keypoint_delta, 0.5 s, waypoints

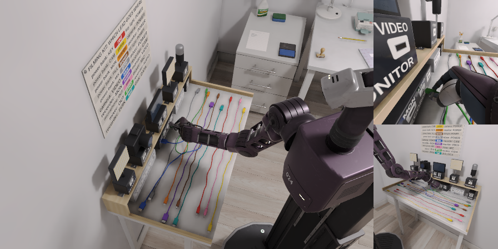R -65 1222 955, -59 77 24, 39 1 92, 0, tips 13 34 103, 13 53 106, 5 37 58, -8 33 52, -18 30 49. Base. Camera 2048, 0 78 62, 100 0 0

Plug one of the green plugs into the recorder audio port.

R491497502494498495504504500t504525487i506471486m500500498r500501499l500502497 B500500500
